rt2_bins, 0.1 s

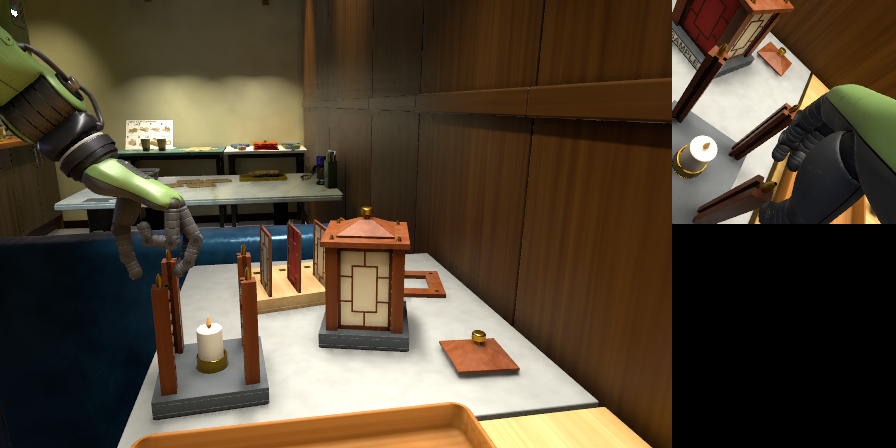R 353 -428 206, 0 -13 -99, 99 -11 2, 37, tips 15 21 125, 24 73 125, 6 73 125, -10 41 66. Base. Camera 402 -1031 402, 29 93 -25, 96 -30 0

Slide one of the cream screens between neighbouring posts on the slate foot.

0 128 129 136 127 128 128 157 128 128 128 128 128 128 128 128 128 128 128 128 128 128 128
